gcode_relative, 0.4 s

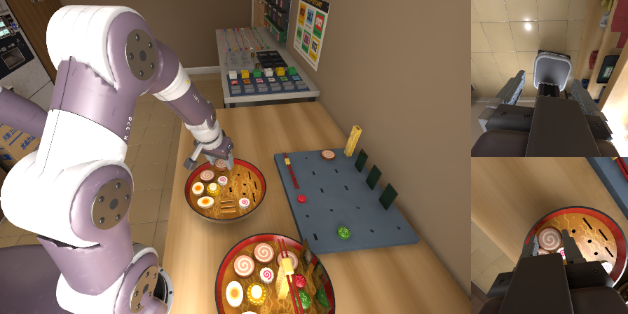R 464 -280 106, 32 -12 -94, -32 -95 1, 49. L 342 78 78, 0 0 -100, 0 -100 0, 94. Base. Camera -52 -392 594, 74 10 -67, 10 -99 -3

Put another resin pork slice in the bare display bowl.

T1 G91 G1 X0.1 Y-0.2 Z-0.7 A0.0 B0.0 C0.0 S39.1
